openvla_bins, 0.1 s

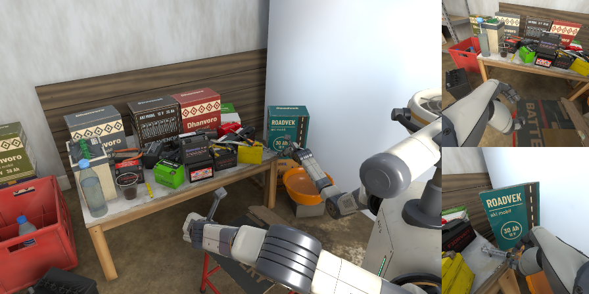R 295 33 1426, -52 31 80, 59 -55 60, 4, tips 15 33 124, 16 60 125, 7 44 69, -10 41 61, -22 40 55. L -28 240 870, 45 40 80, 81 20 -55, 36, tips 14 -21 124, 24 -72 125, 6 -72 125, -10 -40 66, -22 -39 60. Camera 1107, -3 -86 -51

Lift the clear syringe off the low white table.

128 128 128 128 128 128 0 128 128 128 128 128 128 128 128 128 128 128 128 128 128 128 128 128 128 128 128 128 96 128 128 128 128 128 128 128 128 128 128 128 128 128 128 128
